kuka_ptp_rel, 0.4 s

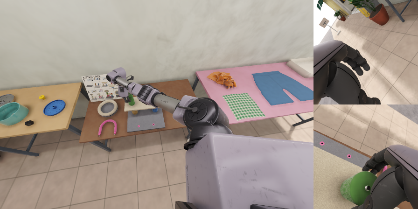R joints 46 37 38 38 -101 -120, 465 -609 990, -4 -34 -94, -8 94 -34, 70, tips 15 4 124, 24 89 126, 5 89 125, -11 40 66, -27 38 59. L joints -8 20 112 5 -58 5, 469 390 978, 15 19 -97, -99 4 -15, 54, tips 16 -12 124, 24 -81 126, 5 -81 125, -11 -40 66, -27 -37 59. Torso joints 600. Base. Head -84 56. Camera 168 -71 1701, 6 -56 -83, -99 -11 0

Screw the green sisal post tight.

R: PTP_REL {A1 -2.35, A2 -1.86, A3 4.04, A4 -7.67, A5 -4.93, A6 -29.46}
R: GRIP(69.6)
L: PTP_REL {A1 0.05, A2 -0.07, A3 -0.03, A4 -0.03, A5 -0.01, A6 -0.04}
